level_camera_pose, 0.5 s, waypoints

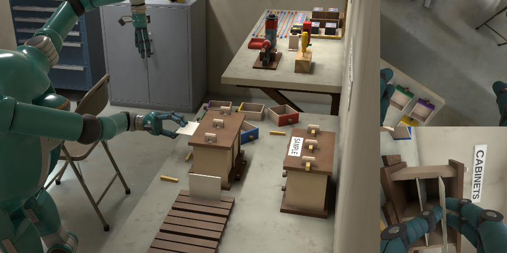R -43 776 1591, 92 -8 -38, -8 -100 3, 0, tips 0 -7 144, 12 7 146, -12 7 146. L -207 601 1940, 0 100 0, -31 0 95, 126, tips 0 75 145, 12 -74 147, -12 -74 147. Base. Camera 885, -1 44 90, 100 2 0
R489694648592492462492400503000t500500500i500500500m500500500 L448650735500600500469500595126t500500500i500500500m500500500 B500500500

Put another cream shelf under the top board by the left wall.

R490694646594492466492400503000t500526483i500480490m500479489
